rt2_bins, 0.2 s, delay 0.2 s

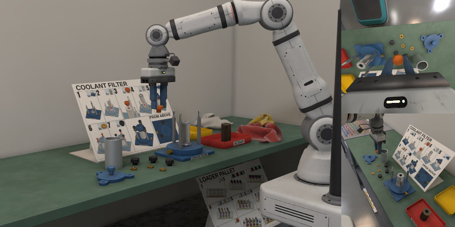R 445 359 209, -1 1 -100, -1 100 1, 29. Camera -604 1277 401, 72 -67 -16, -68 -73 -1

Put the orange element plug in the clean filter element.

0 141 89 128 128 128 128 203
